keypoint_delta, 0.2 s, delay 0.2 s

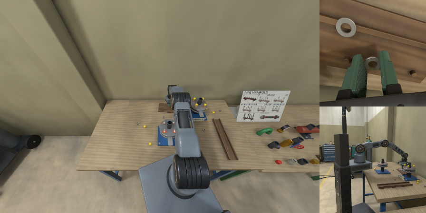R 103 746 700, 0 100 0, -94 0 -34, 21. Base. Head -21 48. Camera 1610, 0 74 67, 100 0 0

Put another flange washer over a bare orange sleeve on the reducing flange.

R500428429480499493521499506 B500500500
